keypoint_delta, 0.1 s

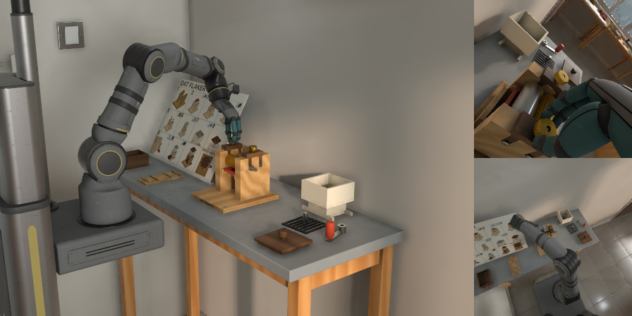R -18 446 1733, 0 100 1, 45 1 -89, 17, tips 12 25 104, 20 54 106, 5 55 105. Base. Camera 610, 0 28 96, 100 1 0

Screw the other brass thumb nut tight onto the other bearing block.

R502499503510501484484500505t500502500i500499500m500499500 B500500500
